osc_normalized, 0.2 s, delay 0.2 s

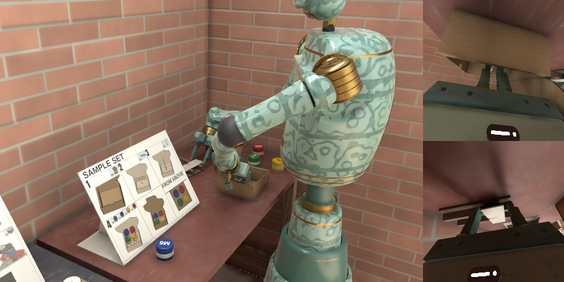R 476 -309 34, 30 50 -81, -85 52 0, 57. L 283 -116 60, -30 -65 -70, 91 -41 0, 14. Base. Camera 282 1328 784, 8 -93 -37, -100 -9 1

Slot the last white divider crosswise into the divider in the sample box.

[0.003, -0.001, -0.004, 0.000, 0.000, 0.000, 0.27, 0.034, 0.212, 0.092, -0.108, -0.052, -0.023, 0.46, 0.000, 0.000, 0.000]
